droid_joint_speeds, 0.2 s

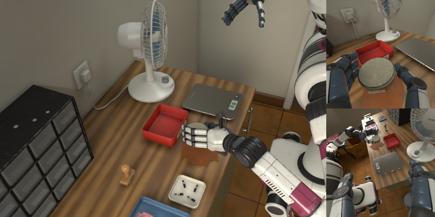R joints 153 54 79 113 -34 -56 74, 483 -65 294, 8 78 -62, 96 -23 -16, 126, tips 0 -75 145, 23 74 147, 0 74 147, -23 74 147. L joints -32 58 -119 138 93 40 -114, 503 368 100, 83 -44 -35, -53 -82 -20, 84, tips 0 42 148, 23 -59 146, 0 -59 146, -23 -58 147. Torso joints 118. Camera 264 1080 904, 34 -65 -68, -91 -42 -5

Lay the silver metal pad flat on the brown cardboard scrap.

[0.00, 0.00, 0.00, 0.00, 0.00, 0.00, 0.00, 0.00, 0.000, 0.000, 0.000, 0.000, 0.000, 0.000, 0.000, 0.000, 0.000, 0.000, 0.000, 0.000, 0.14, -0.59, -0.46, -0.08, 0.52, -0.23, -1.29, 0.45, 0.000, 0.000, 0.000, 0.000, 0.000, 0.000, 0.000, 0.000, 0.000, 0.000, 0.000, 0.000, 0.000]
